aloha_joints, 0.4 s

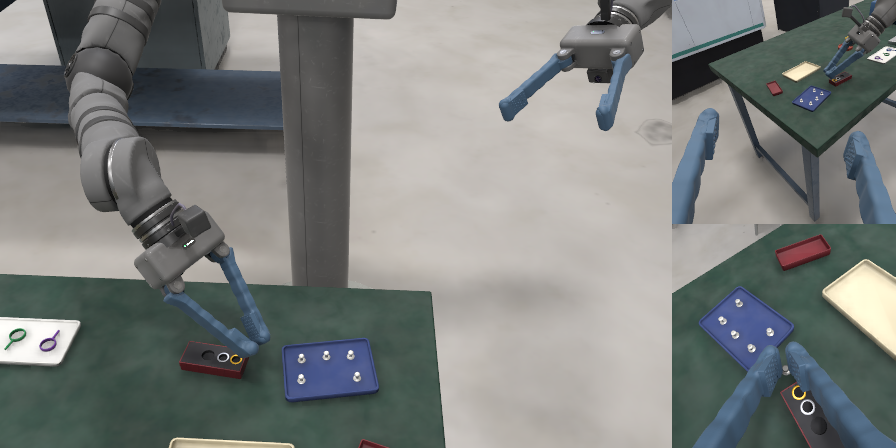R joints 50 12 -44 65 -135 70 -55, 709 22 56, 33 63 -70, 89 -46 0, 5. L joints -48 55 49 132 112 -43 140, 433 380 243, 79 -51 -34, -60 -74 -29, 124. Camera 1200 181 639, -78 -9 -62, -12 99 0
[-0.846, 0.956, 0.856, 2.308, 1.960, -0.745, 2.449, 1.00, 0.880, 0.210, -0.767, 1.133, -2.358, 1.226, -0.955, 0.04]

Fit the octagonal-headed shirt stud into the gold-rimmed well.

[-0.847, 0.957, 0.857, 2.308, 1.957, -0.744, 2.452, 1.00, 0.848, 0.247, -0.757, 1.149, -2.341, 1.205, -0.966, 0.00]
